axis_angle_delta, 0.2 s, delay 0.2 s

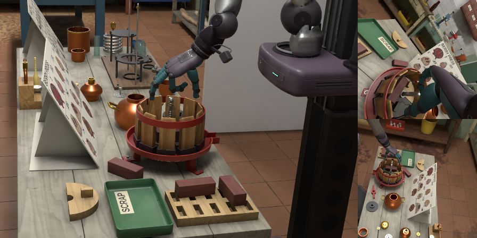R 422 43 211, -2 -24 -97, 99 9 -5, 67, tips 16 -6 124, 19 32 78, 4 119 123, -13 114 119, -29 107 101. Base. Camera 832 1543 799, -25 -89 -39, -97 24 6

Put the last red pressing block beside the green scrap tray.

position: 0.0 0.1 -4.8; rotation: -0.50 -0.12 0.86 0.1; gripper: 6.7; thumb: 0.0 0.0 0.0; index: 0.0 0.0 0.0; middle: 0.0 0.0 0.0; ring: 0.0 0.0 0.0; little: 0.0 0.2 0.0
base: 0.0 0.0 0.0
